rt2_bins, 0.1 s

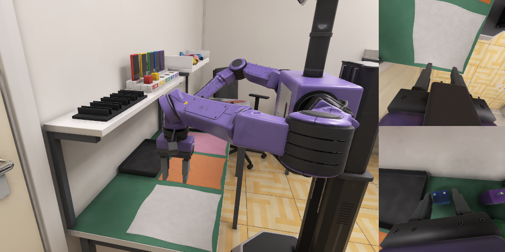R 674 -259 762, 68 19 -71, 27 -96 0, 49. L 454 315 882, 1 0 -100, -100 2 -1, 48. Base. Camera 310 873 1254, 18 -92 -35, -98 -19 2

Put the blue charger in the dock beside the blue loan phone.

0 128 128 128 128 128 128 121 128 128 128 128 128 128 124 128 128 128
